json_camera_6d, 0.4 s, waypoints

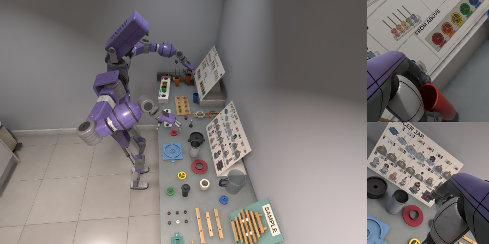R -82 33 1182, -4 69 72, 100 -3 9, 96, tips 15 -12 123, 21 106 124, 4 106 125, -13 107 122. L 50 -414 1937, -4 69 72, -97 -21 15, 35, tips 16 -20 124, 24 -71 125, 7 -70 125, -10 -42 56. Base. Camera 2070, 4 -69 -72
{"right": {"position": [-0.082, 0.033, 1.182], "rotation": [-0.088, -0.720, 0.689, 0.995, -0.034, 0.092], "gripper": 0.096, "thumb": [0.015, -0.012, 0.123], "index": [0.021, 0.106, 0.124], "middle": [0.004, 0.106, 0.125], "ring": [-0.013, 0.107, 0.122]}, "left": {"position": [0.050, -0.414, 1.937], "rotation": [-0.252, 0.689, -0.680, -0.967, -0.210, 0.145], "gripper": 0.035, "thumb": [0.016, -0.020, 0.124], "index": [0.024, -0.071, 0.125], "middle": [0.007, -0.070, 0.125], "ring": [-0.010, -0.042, 0.056]}, "base": [0.000, 0.000, 0.000]}

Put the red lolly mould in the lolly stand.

{"right": {"position": [-0.083, 0.033, 1.182], "rotation": [-0.088, -0.720, 0.689, 0.995, -0.034, 0.091], "gripper": 0.096, "thumb": [0.015, -0.012, 0.123], "index": [0.021, 0.106, 0.124], "middle": [0.004, 0.106, 0.125], "ring": [-0.013, 0.107, 0.122]}, "left": {"position": [0.010, -0.468, 1.897], "rotation": [-0.253, 0.695, -0.673, -0.967, -0.206, 0.150], "gripper": 0.020, "thumb": [0.017, -0.036, 0.121], "index": [0.023, -0.063, 0.123], "middle": [0.006, -0.062, 0.123], "ring": [-0.010, -0.042, 0.056]}, "base": [0.000, 0.000, 0.000]}
